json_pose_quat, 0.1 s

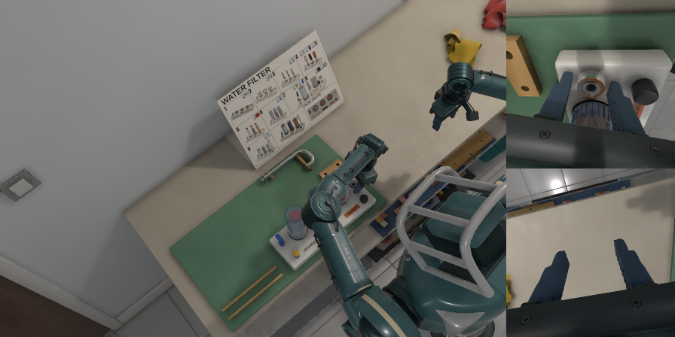R 361 -360 1062, 0 0 -100, 0 100 0, 54. L 445 -85 879, 6 24 -97, -97 25 0, 42. Base. Camera -45 462 2393, 44 -20 -88, -62 -78 -13
{"right": {"position": [0.361, -0.360, 1.062], "rotation": [0.002, -0.001, 1.000, -0.001], "gripper": 0.054}, "left": {"position": [0.445, -0.085, 0.879], "rotation": [0.096, -0.606, 0.786, 0.077], "gripper": 0.042}, "base": [0.000, 0.000, 0.000]}

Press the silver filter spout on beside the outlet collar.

{"left": {"position": [0.445, -0.085, 0.880], "rotation": [0.095, -0.606, 0.786, 0.076]}}
